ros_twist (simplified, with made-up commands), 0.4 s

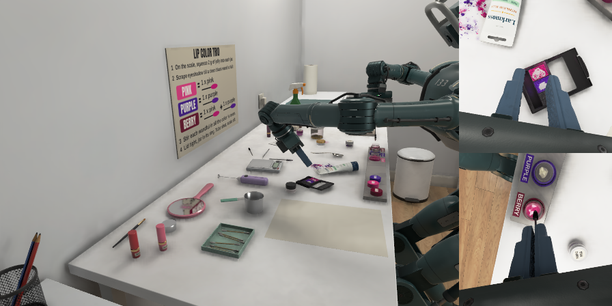R 284 -220 131, -7 15 -99, 88 48 1, 2. L 488 160 76, -51 -27 -82, -46 89 0, 25. Base. Camera 296 1169 458, 40 -86 -32, -91 -41 -5

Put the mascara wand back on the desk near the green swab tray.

right_twist: {linear: {x: 0.081, y: 0.230, z: 0.048}, angular: {x: 0.46, y: -0.04, z: -0.71}}
right_gripper: {position: 0.000}
left_twist: {linear: {x: -0.022, y: 0.017, z: 0.079}, angular: {x: -0.03, y: 0.02, z: 0.27}}
left_gripper: {position: 0.026}
cmd_vel: {linear: {x: 0.000, y: 0.000}, angular: {z: 0.000}}
